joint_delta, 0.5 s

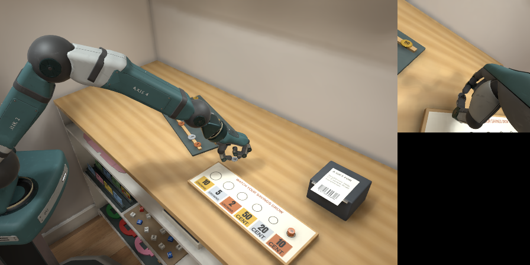R joints -12 36 94 14 0, 682 152 44, 0 0 -100, 98 21 0, 7, tips 18 31 107, 18 61 108, 7 45 63. Torso joints 553. Camera 605 -563 694, -3 80 -60, 100 0 -6

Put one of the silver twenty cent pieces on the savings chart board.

R601536436526498493t500506497i501494498m500500500
